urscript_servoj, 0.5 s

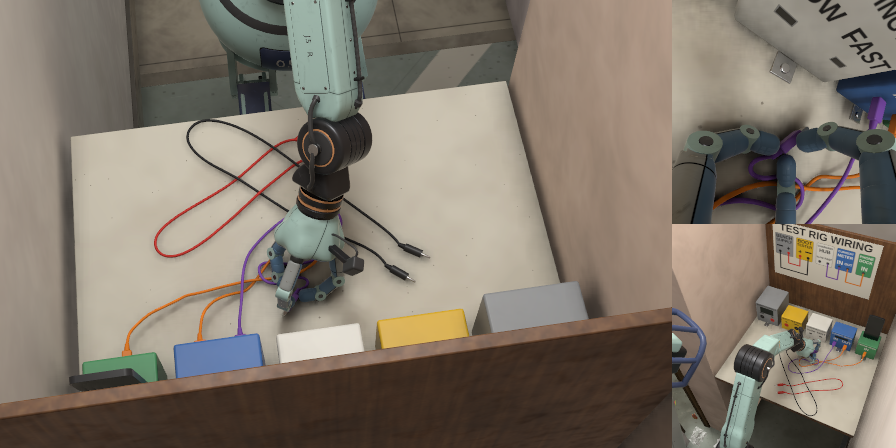R joints 0 17 104 -49 24 134, 581 -81 8, 48 -32 -82, -13 -95 29, 17, tips 0 -13 133, 18 11 132, -12 10 133. Torso joints 127. Base. Camera 1126 -98 1328, -44 6 -90, 16 99 -1
servoj([0.0034, 0.3019, 1.8091, -0.8619, 0.4251, 2.3437])
rq_move(224)
set_thumb([0.000, -0.013, 0.133])
set_index([0.018, 0.011, 0.132])
set_middle([-0.012, 0.010, 0.133])
set_torso([0.127])
set_base([0.000, 0.000, 0.0000])

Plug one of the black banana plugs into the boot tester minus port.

servoj([0.0048, 0.3078, 1.8090, -0.8696, 0.4143, 2.3531])
rq_move(255)
set_thumb([0.000, -0.009, 0.131])
set_index([0.014, 0.008, 0.131])
set_middle([-0.007, 0.004, 0.130])
